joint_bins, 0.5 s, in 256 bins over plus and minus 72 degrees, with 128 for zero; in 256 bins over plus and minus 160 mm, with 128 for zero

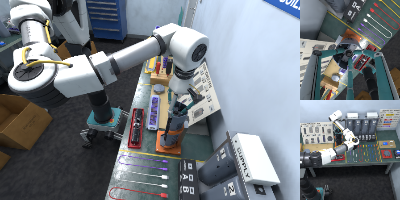R joints 65 59 -61 101 78 -97 -145, 584 -374 301, 5 3 -100, -100 -5 -5, 30, tips 0 -27 199, 14 11 198, -16 10 199. Torso joints 481. Base. Camera 500 -735 754, -5 67 -74, 99 12 4

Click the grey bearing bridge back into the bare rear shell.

128 128 128 128 128 128 128 54 128 125 128 130 129 128 127 129 128 128 128 128 128
